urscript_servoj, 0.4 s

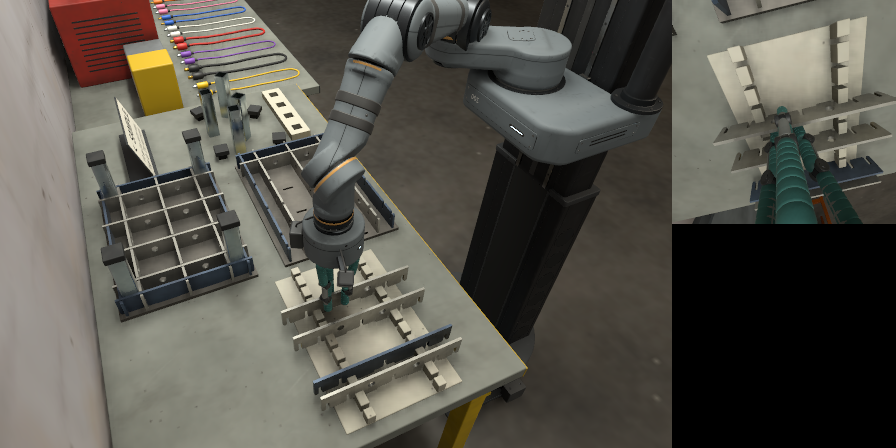R joints 33 -67 66 73 -13 48 81, 569 168 42, -1 0 -100, -87 -50 1, 24. Torso joints 877. Base. Camera 806 684 783, -30 -65 -70, -91 42 0
servoj([0.5717, -1.1617, 1.1467, 1.2783, -0.2186, 0.8406, 1.4206])
rq_move(207)
set_torso([0.877])
set_base([0.000, 0.000, 0.0000])

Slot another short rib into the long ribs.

servoj([0.5768, -1.1648, 1.1649, 1.2754, -0.2041, 0.8143, 1.4211])
rq_move(253)
